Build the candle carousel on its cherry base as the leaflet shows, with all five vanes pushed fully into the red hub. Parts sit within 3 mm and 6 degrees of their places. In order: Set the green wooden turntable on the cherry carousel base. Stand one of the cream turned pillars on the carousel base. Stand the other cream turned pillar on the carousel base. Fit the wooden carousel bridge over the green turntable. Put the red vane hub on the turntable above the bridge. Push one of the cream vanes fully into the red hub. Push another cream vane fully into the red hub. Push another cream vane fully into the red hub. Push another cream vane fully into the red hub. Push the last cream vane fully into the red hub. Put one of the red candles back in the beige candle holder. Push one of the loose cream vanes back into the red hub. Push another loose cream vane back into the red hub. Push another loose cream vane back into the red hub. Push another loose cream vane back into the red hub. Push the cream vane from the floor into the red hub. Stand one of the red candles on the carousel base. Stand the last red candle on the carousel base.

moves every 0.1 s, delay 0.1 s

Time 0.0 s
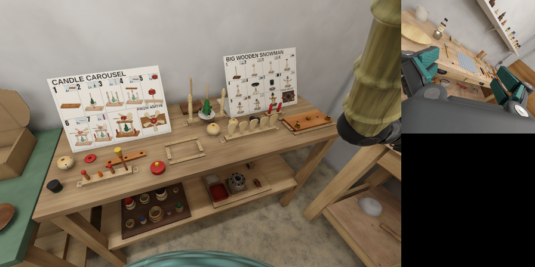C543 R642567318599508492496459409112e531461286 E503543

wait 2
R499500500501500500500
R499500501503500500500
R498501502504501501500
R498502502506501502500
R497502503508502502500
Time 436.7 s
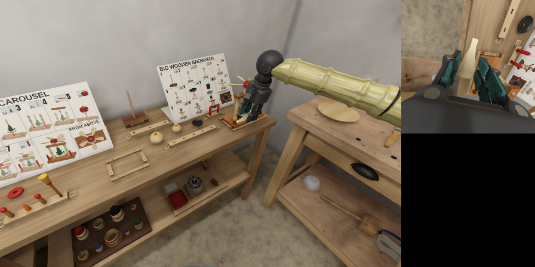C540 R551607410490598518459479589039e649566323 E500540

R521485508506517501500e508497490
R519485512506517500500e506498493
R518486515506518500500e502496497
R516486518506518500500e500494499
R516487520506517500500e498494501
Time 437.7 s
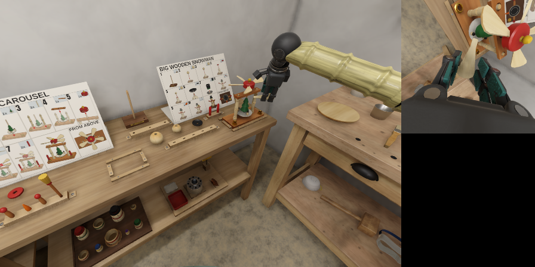C540 R572592428508591540522460589039e651561321 E500540

R514488521506516500500
R504492518504511500500
R495497512502505500500
R494500506501502499500
hold
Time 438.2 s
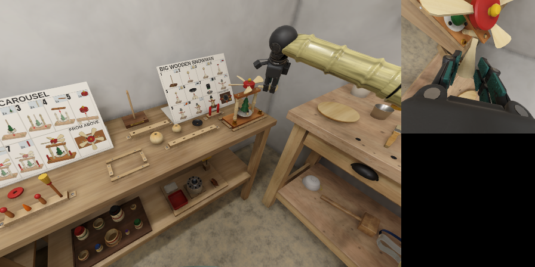C540 R576587439518588544542453577039e646558325 E500540

R500499500
hold
hold
hold
R498500500
R496500501
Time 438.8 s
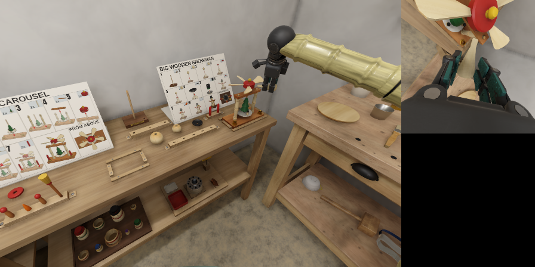C540 R576587439518588544542452577039e645558325 E500540

R495500503
R494500503
R494500502
R495500502e496502504
R495500503e496505505
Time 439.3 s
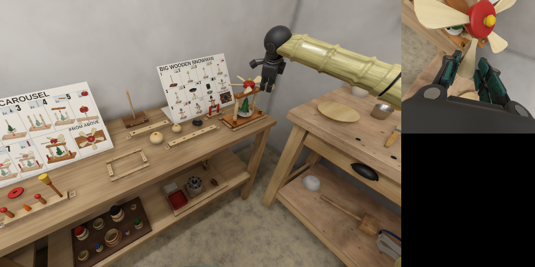C540 R573588441518588544542452577039e643557327 E500540

R494500503e496502504
R494500503
R495500502
R495500503
R495501503
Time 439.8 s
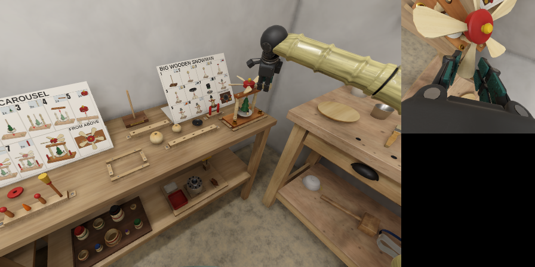C540 R571588442518588544542452577039e641558329 E500540

R495500503
R495499503
R495499502
R498499500
R501499498
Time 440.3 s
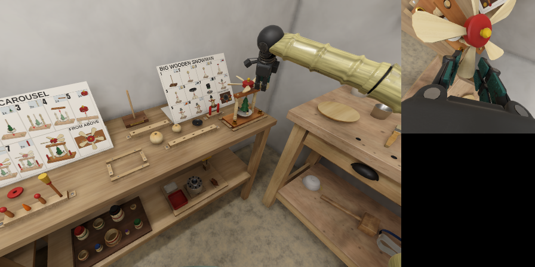C540 R568588444519588544542452577039e639557331 E500540

R502500498
hold
hold
R499499500
hold
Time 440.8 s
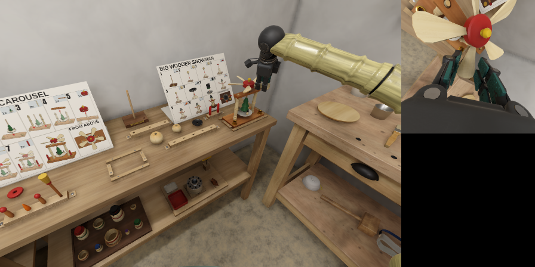C540 R569588443518588544542452577039e640557330 E500540

hold
hold
R499500499500501500500
R498500498501503501500
R497500497501506501500
R497500496501508501500
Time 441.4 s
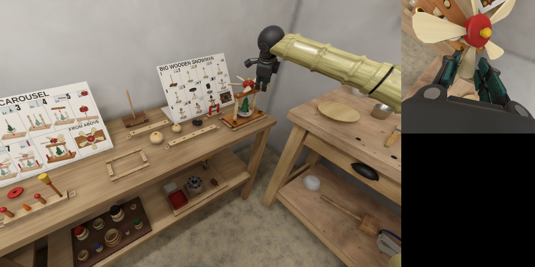C540 R569588443519588544544452576039e640557331 E500540

R495501495501510502500
R494501494501513502500
R494501494502514502500
R493501495502514502500
R493502495502513502500
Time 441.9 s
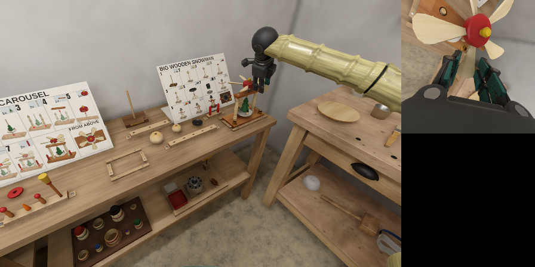C540 R566589440525587542561452563039e637556332 E500540

R493501496501511501500e493502506
R495501497501508501500
R497501498501506501517
hold
hold
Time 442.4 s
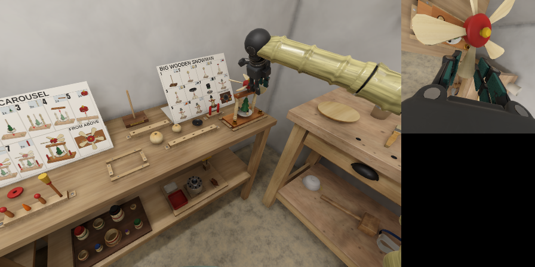C540 R564589438530587539573453549044e634557335 E500540

hold
hold
hold
R497494497
R495486494
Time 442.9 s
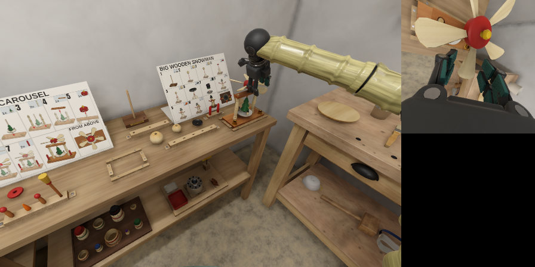C540 R564589438530587539573453549056e634557335 E500540

R494476494501501501500
R491469495502503503500
R482472501503504507500
R471480507505506509474e485498511
R461491511506507510500e480504516
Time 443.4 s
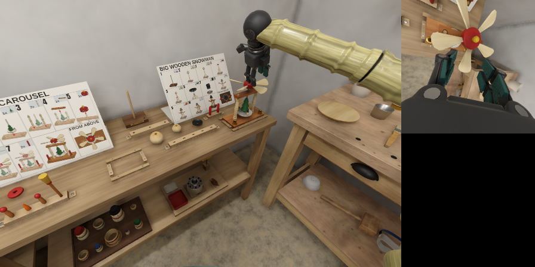C540 R557576437526588541579457544056e632551335 E500540

R454500511506506510500
R455506509506506510500
R458513508506506510500
R463522507507506510500
R469530506507506510500e492523509
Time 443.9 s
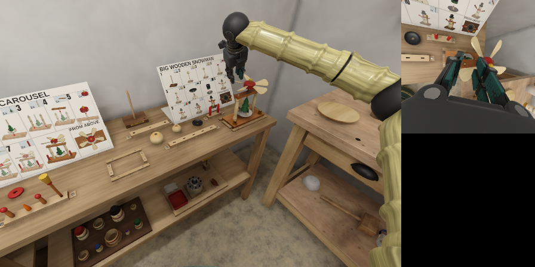C540 R534579442515587548591469529030e621555344 E500540

R474538503506506511500e498529506
R478543503506506511500e502530503
R480545503507506510500e501531503
R479546502507507510500
R480544502506506510500
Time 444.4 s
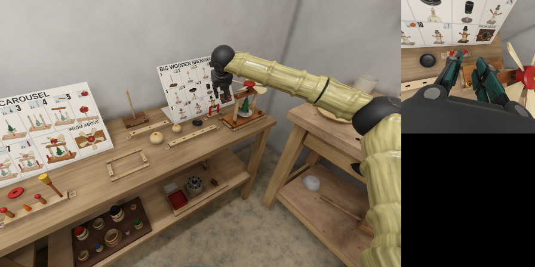C540 R520601444505582556598485514030e619569347 E500540

R481542502506505509500
R484535502505505508500
R487528501504504507500
R492518501503502504500e499517500
R496511500502501502500
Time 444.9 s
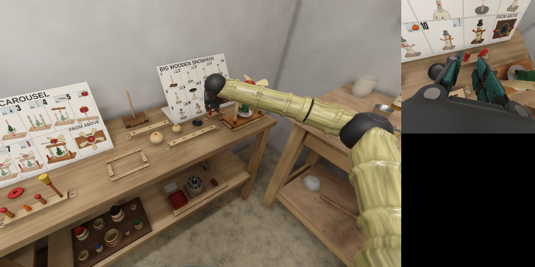C540 R511621445499578563600499503030e617582348 E500540

R498505500
R499501500
hold
hold
R500503502
R500507505
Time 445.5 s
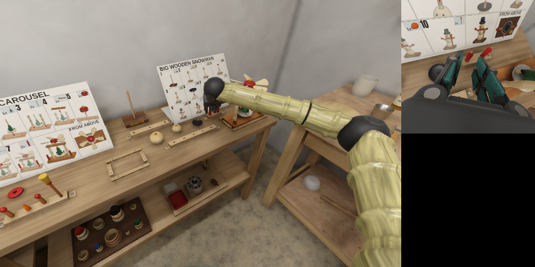C540 R511622446498577564600500503030e617585348 E500540

R500511508
R500513510
R500513510
R500512509
R500509506
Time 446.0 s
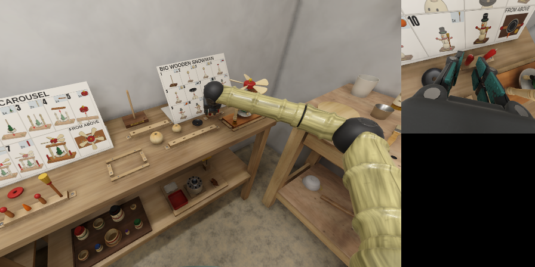C540 R511629450498577564600500503030e615588349 E500540

R500505503
R500502501
hold
hold
R499499500500500500470
hold
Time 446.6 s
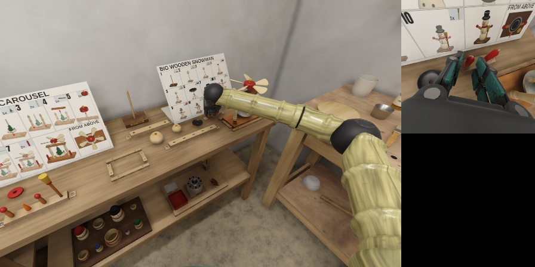C540 R511631452498577564600500503030e614589350 E500540

hold
hold
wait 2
R500498500
R500494500
R500488500
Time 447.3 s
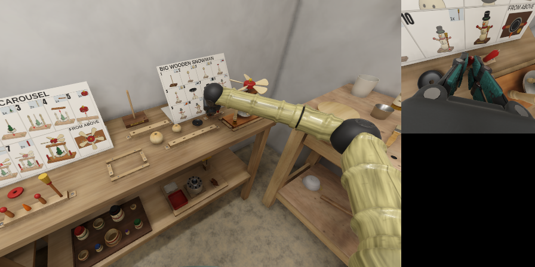C540 R511631452498577564600500503013e614589350 E500540

R500482499
R499482499
R499486500
R500492500
R500497500
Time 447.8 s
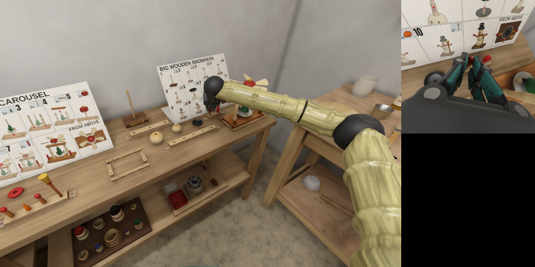C540 R511623452498577564600500503013e614584350 E500540

hold
hold
R503499494500499500500e507505496
R508497487500497500500e516505491
R517495477500493500500e530500483
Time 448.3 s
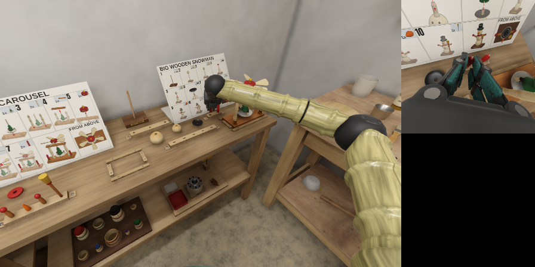C540 R512622450497577564600500504013e615585349 E500540

R522493468500490500500
R526492462500489501500
R528492461499489501500
R531493464499488500500
R532494469499488500500e541501464
